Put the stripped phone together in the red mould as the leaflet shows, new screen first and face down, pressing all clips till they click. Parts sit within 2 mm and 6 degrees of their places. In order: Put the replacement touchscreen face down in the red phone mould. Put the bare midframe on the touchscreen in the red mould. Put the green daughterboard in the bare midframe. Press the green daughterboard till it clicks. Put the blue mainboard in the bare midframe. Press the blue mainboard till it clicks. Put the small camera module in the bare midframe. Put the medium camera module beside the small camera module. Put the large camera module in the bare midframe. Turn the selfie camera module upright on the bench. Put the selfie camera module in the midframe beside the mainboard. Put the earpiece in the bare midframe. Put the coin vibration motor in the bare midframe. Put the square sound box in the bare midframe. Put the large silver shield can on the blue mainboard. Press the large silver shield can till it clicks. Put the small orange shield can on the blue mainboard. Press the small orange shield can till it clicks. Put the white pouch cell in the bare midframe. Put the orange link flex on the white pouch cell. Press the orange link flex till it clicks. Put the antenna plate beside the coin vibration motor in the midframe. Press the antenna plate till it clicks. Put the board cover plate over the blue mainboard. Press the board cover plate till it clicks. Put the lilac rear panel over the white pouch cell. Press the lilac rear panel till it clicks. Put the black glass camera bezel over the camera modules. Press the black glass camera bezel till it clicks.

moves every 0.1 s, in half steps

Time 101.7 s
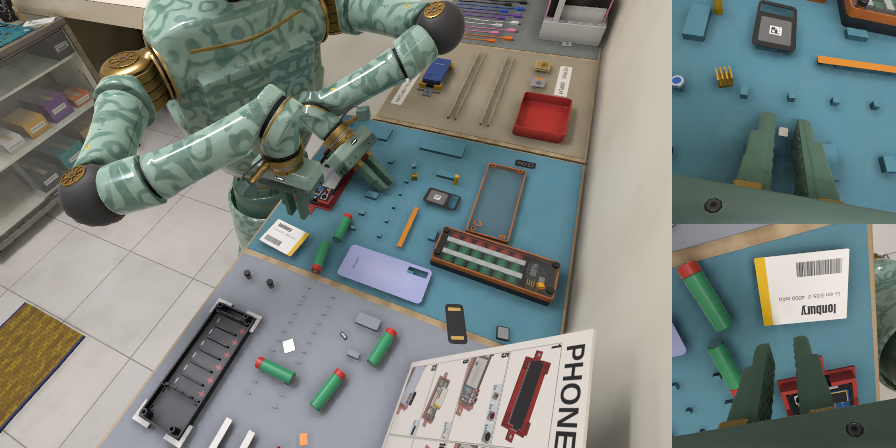C551 R473640364500600500411500545017e406599345 L520653393567559455444500417015e546590433

hold
L500500500
L500500500500500500497
hold
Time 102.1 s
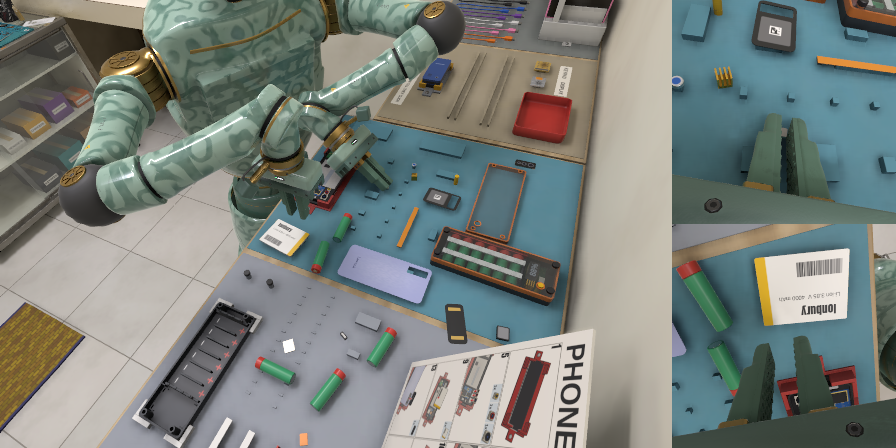C551 R473640364500600500411500545017e406599345 L520653393567559455444500417006e546590433

L500500500500500500497
hold
hold
L499500502500500500508
hold
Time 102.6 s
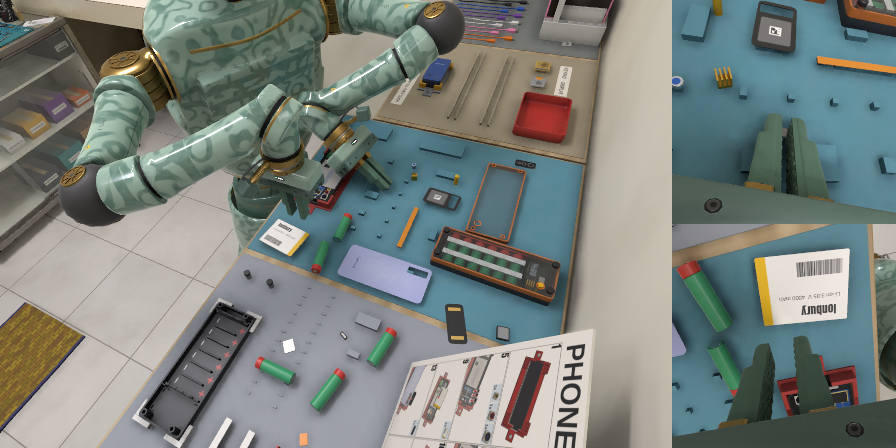C551 R473640364500600500411500545017e406599345 L520653393567559455444500417006e546590433

hold
L500500500500500500508
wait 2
L500486500504500506500
L500474500509500513500
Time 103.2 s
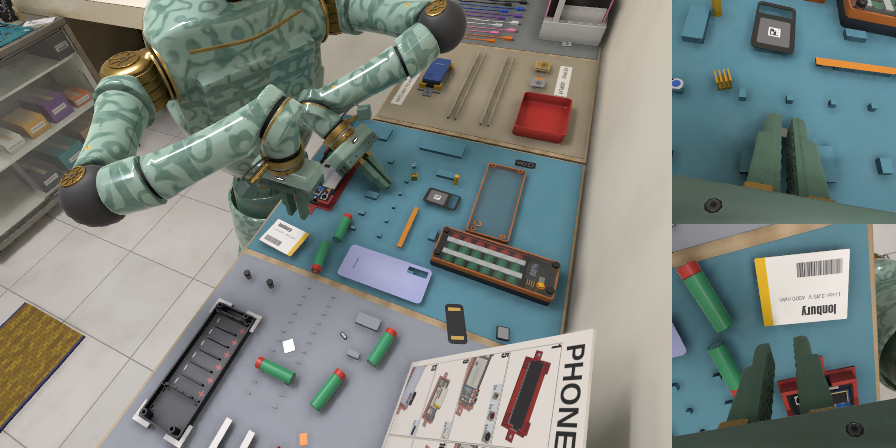C551 R473640364500600500411500545017e406599345 L520651393565561456444500417006e547590434

L502480501517500524500
L504492500521500533500
L505500498524500537500
L504502500526500538500e536536543
